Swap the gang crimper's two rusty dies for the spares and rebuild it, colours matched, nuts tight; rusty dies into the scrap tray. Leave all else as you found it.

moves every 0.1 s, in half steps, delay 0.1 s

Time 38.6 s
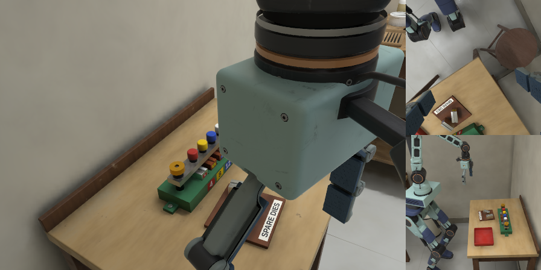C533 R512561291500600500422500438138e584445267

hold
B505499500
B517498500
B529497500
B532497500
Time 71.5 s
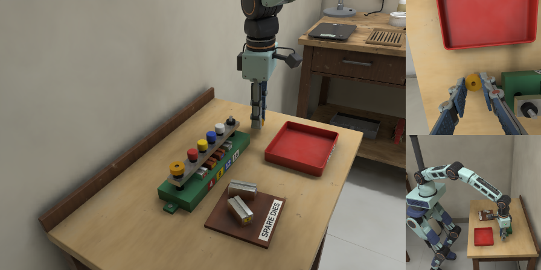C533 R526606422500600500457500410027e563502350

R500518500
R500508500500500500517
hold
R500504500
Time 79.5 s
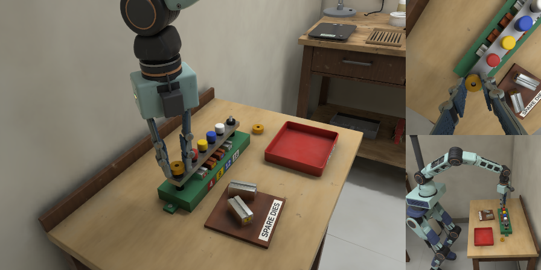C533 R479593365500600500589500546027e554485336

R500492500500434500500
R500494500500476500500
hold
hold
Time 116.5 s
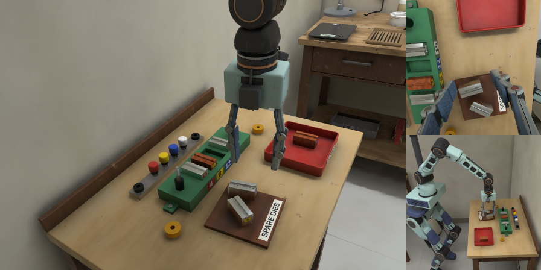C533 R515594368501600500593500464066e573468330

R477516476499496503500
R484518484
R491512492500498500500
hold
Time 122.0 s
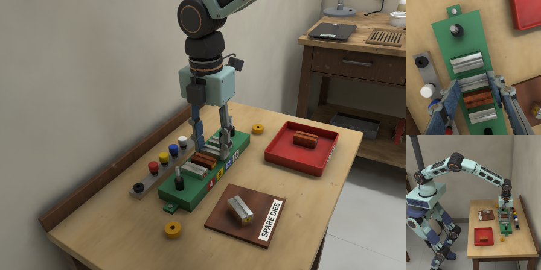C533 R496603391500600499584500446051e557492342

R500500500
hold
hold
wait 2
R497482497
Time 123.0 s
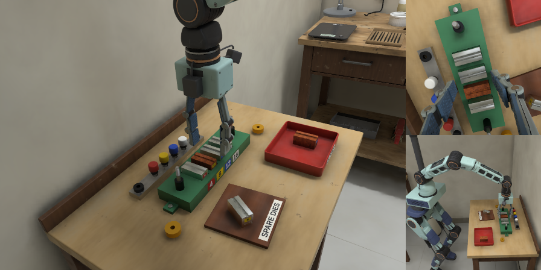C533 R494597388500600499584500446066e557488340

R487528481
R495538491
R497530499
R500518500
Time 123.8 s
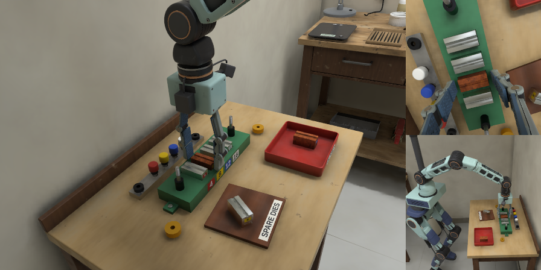C533 R491603383500600499584500446067e554490339

R500500500500500500460
R500500500500500500460
R500500500500500500490
R500500500500500500490
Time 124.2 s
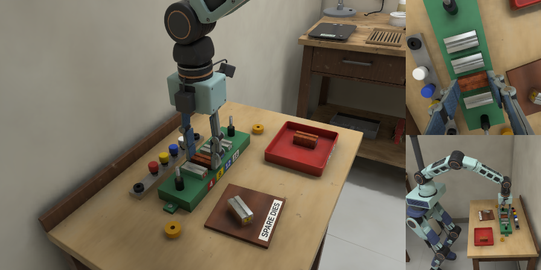C533 R491603383500600499584500446051e554490339

R500500500500500500490
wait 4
R500482500
R500464500
R509452501
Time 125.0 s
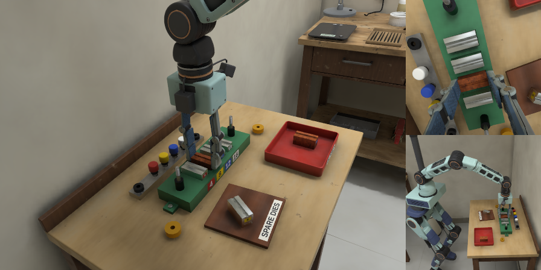C533 R491602383500600499584499446051e555489339

R523450505
R554460511
R585474516500500500500
R606488519
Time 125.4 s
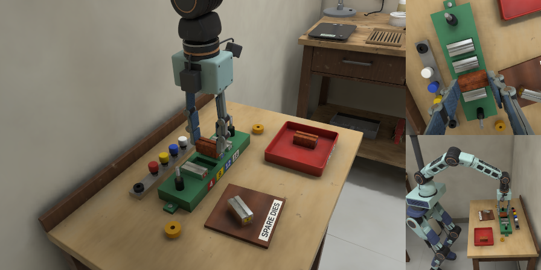C533 R496592385500600500584500446051e560482337

R610494520
R610500520
R610504520499498498500
R601510517
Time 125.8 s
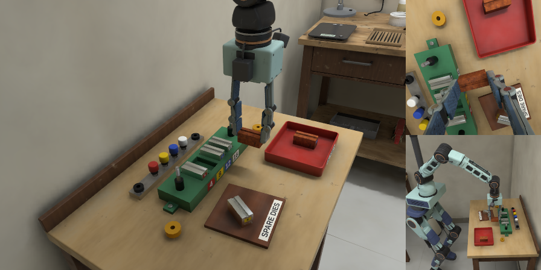C533 R520591389499600500584501446051e575474336

R590514516
R570514513
R552514510
R534516506
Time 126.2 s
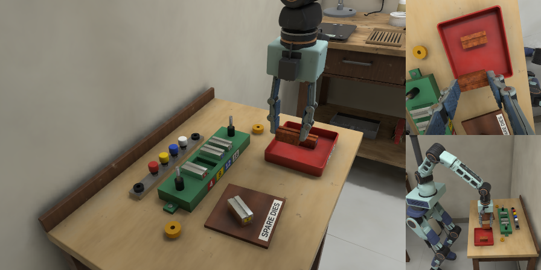C533 R539594393500600500585500447051e585472337

R520518504
R511512503
hold
hold
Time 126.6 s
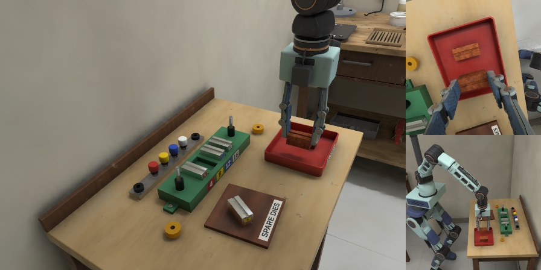C533 R544597394500600499585500447051e587473338

hold
R500512500
R500526500
R500530500
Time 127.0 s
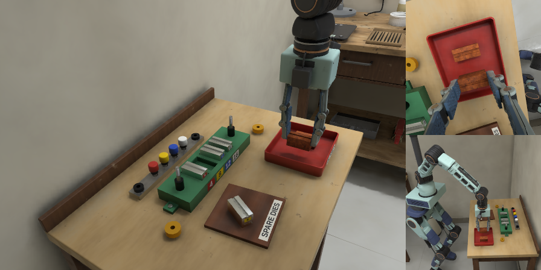C533 R545599394500600500585500447051e587474338

R500526500
R500520500
R500518500
R502512499
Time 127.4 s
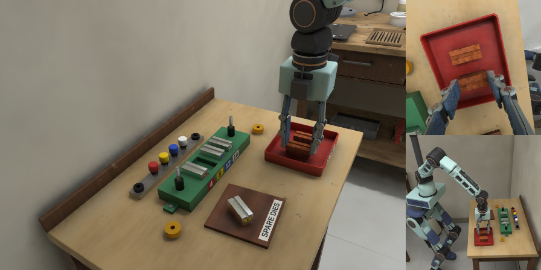C533 R544605394500600500585500447051e586477341

R500506500500500500515
hold
hold
hold
hold
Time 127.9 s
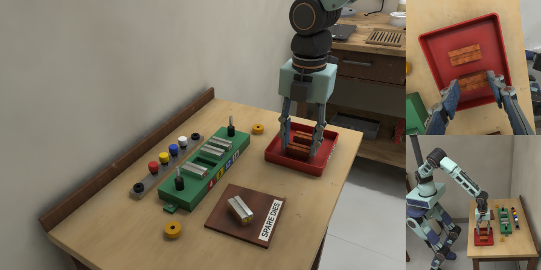C533 R545606394500600500585500447051e586477341

hold
hold
hold
hold
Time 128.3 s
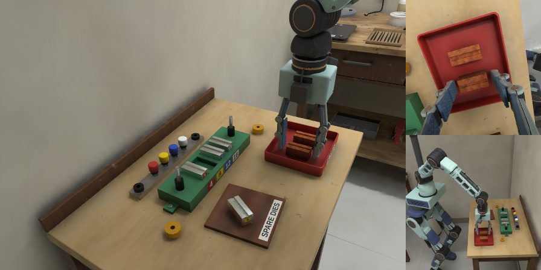C533 R545606394500600499585500447066e586478341

hold
R500482500500502500500
R499464496500504500500
R489458485500510500500
R475462468500514500500
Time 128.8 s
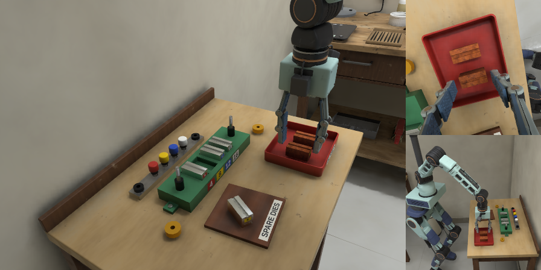C533 R544601393500600500583500445066e586475340

R456466449500518500500
R441470431500524500500
R431480420500528500500
R429486414500528500500
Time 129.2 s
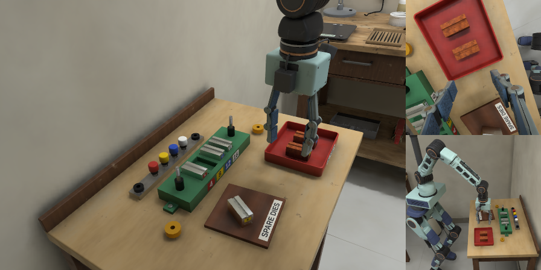C533 R534594381500600500574500432066e581468332

R429492414498528501500
R427498415498528501500
R431504420498526501500
R438508428500524500500
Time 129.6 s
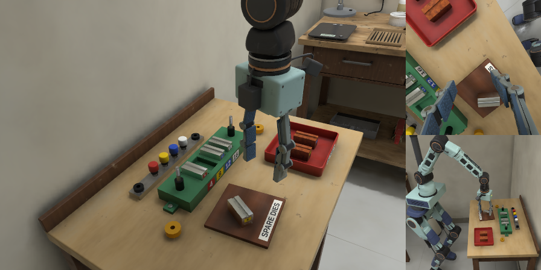C533 R518593362500600500558500418066e571463323

R452510446500518500500
R468514460498514501500
R478518473498510501500
R484518482500508500500
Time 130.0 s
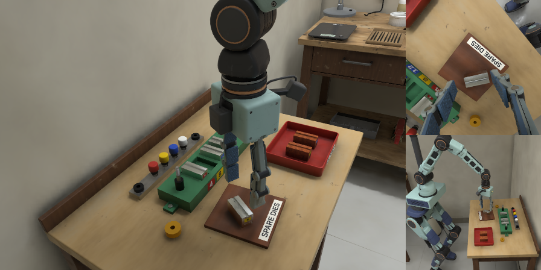C533 R509596351500600500546500411066e563463319

R491510491
hold
hold
hold
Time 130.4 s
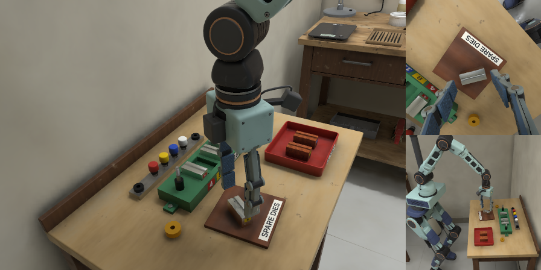C533 R507597349500600500544500410066e561464318

R500516500
R500532500
R500536500
R500528500
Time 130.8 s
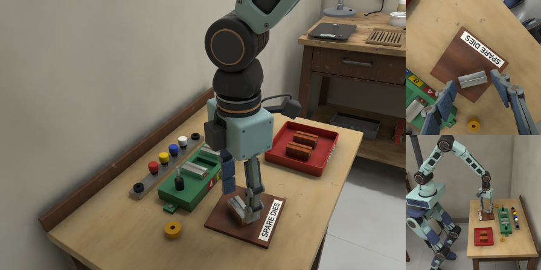C533 R507602349500600500544500410066e559466320

R500516500
hold
hold
R500498500500502500460
R500500500500502500460
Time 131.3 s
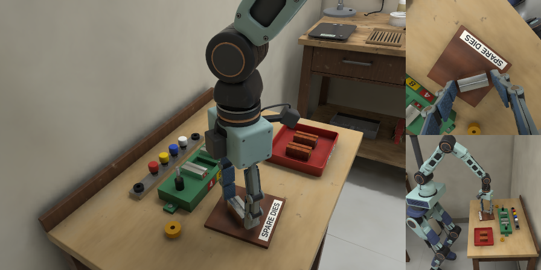C533 R507605349500600500544500410066e558468321

R500500500500500500460
R500500500500500500460
R500500500500500500490
R500500500500500500490
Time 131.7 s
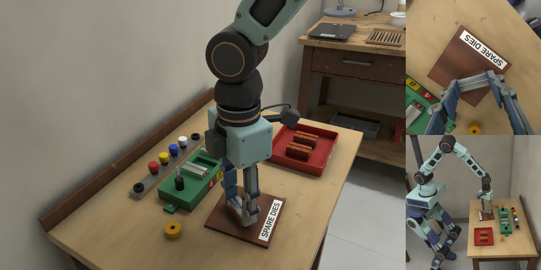C533 R507605349500600500543500410052e558468321

R500500500500500500490
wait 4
R497484505500494500500
R494468515500488500500
R485460532500484500500
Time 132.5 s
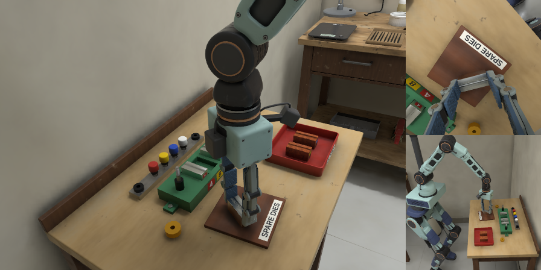C533 R507604350500600500545500411051e558467321

R476462548500478500500
R463466573498468501500
R456470589500462500500
R453476598501460502500
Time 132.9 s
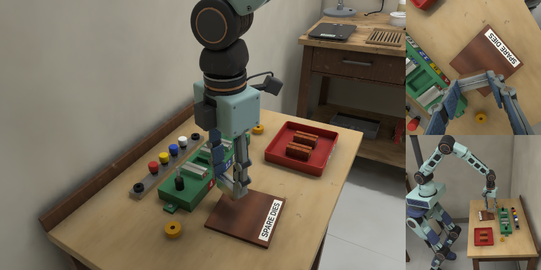C533 R502596360501600499560499420051e560469325

R455486593501462502500
R464498575501470502500
R474510553503478501500
R482518529503484501500
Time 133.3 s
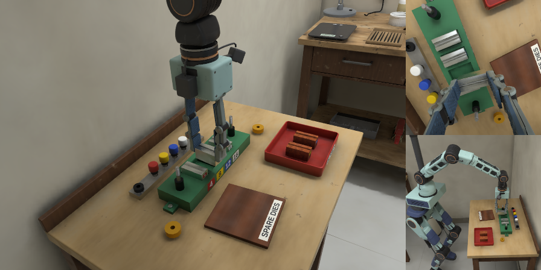C533 R493593379501600498579498439051e557482335

R492522513503490501500
R497516505
hold
hold
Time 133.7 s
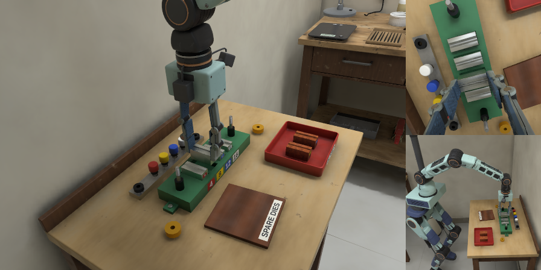C533 R491597384500600500584500446051e555487338

hold
R499504498
R499510498
R499514498
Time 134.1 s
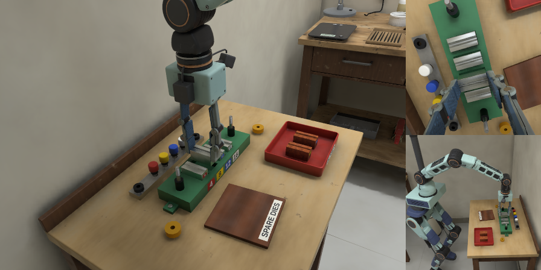C533 R491598383500600500584500446051e555487338

R500514500
R500518500
R500518500
R500512500
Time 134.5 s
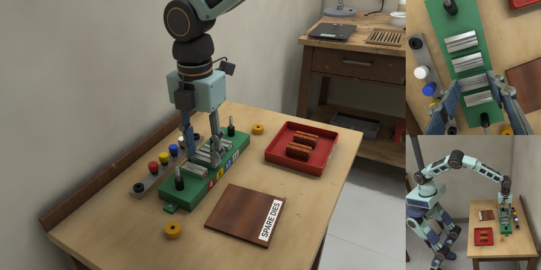C533 R491602383500600500584500446051e554489339

hold
hold
R500502500500500500515
hold
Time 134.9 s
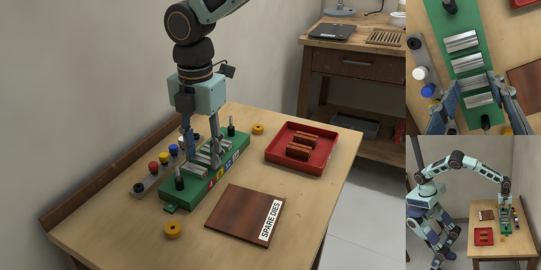C533 R491603383500600500584500446051e554490339

hold
hold
hold
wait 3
R500482500
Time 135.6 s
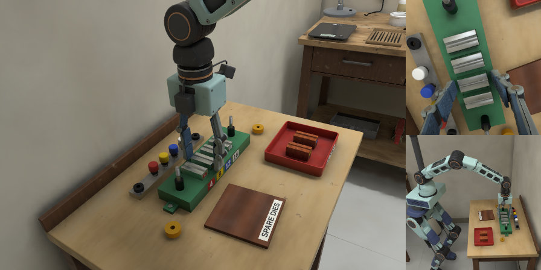C533 R491603383500600500584500446066e554490339

R496464501500500500476
R484456510
R468460517
R444472529
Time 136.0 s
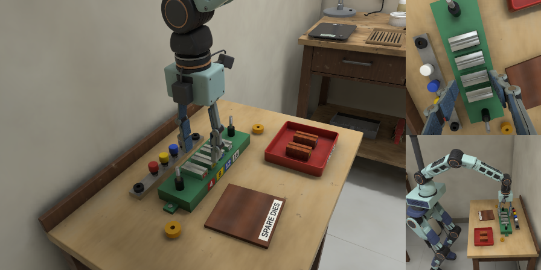C533 R489597384500600500584500446055e554488338

R430482538500498500500
R436498536
R452512527
R470522518
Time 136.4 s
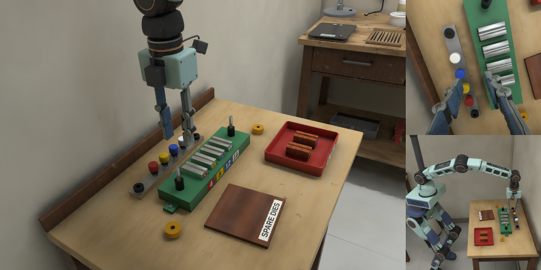C533 R477593391500600499584499446042e544501339

R482524510
R493514504
hold
hold
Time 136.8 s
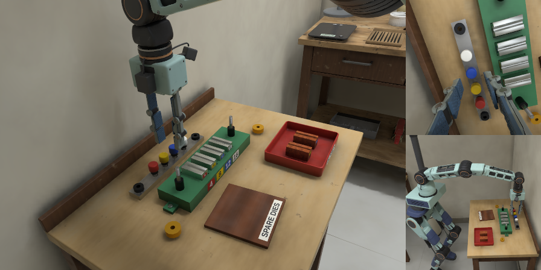C533 R472597393500600499584500446042e539510339

R499500503
hold
hold
R498516494
